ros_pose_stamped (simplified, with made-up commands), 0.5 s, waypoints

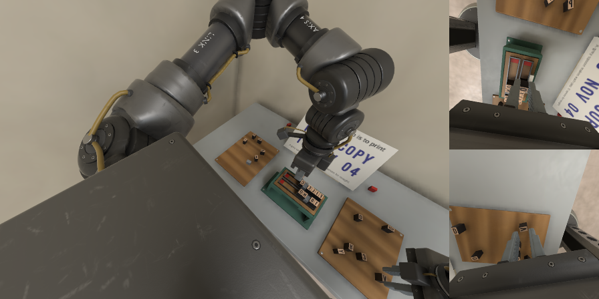R 390 -241 58, 0 0 -100, -92 -39 0, 21. L 412 67 136, 1 -12 -99, 100 7 0, 17. Base. Camera 97 56 549, 38 45 -81, 77 -64 0
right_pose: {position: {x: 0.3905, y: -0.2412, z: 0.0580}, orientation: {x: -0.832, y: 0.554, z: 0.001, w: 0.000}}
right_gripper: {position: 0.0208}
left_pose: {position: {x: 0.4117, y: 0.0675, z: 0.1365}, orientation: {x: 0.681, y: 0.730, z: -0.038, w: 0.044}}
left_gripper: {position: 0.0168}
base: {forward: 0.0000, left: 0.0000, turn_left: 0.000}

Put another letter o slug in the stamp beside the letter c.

right_pose: {position: {x: 0.3907, y: -0.2395, z: 0.0361}, orientation: {x: -0.832, y: 0.554, z: 0.001, w: 0.004}}
right_gripper: {position: 0.0258}
left_pose: {position: {x: 0.4125, y: 0.0687, z: 0.1077}, orientation: {x: 0.677, y: 0.733, z: -0.043, w: 0.044}}
left_gripper: {position: 0.0000}
